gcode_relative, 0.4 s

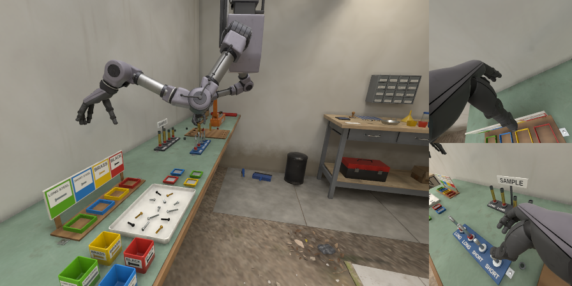R 253 -257 135, -23 63 -74, 97 20 -13, 43, tips 15 18 124, 23 78 125, 5 74 125, -11 40 66, -27 37 59. L 593 424 283, 0 0 -100, -100 0 0, 96, tips 15 12 123, 26 -105 124, 5 -106 125, -16 -106 122, -40 -102 103. Base. Camera 110 1223 464, 2 -95 -31, -100 -3 2

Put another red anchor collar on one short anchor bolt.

T1 G91 G1 X0.7 Y-89.1 Z-14.0 A-10.8 B-3.5 C-21.2 S30.5
T1 M100 (thumb) 0.1 8.5 -1.0
T1 M100 (index) 0.1 -3.4 0.0
T1 M100 (middle) 0.0 -6.8 -1.0
T1 M100 (ring) 0.0 0.0 -2.1
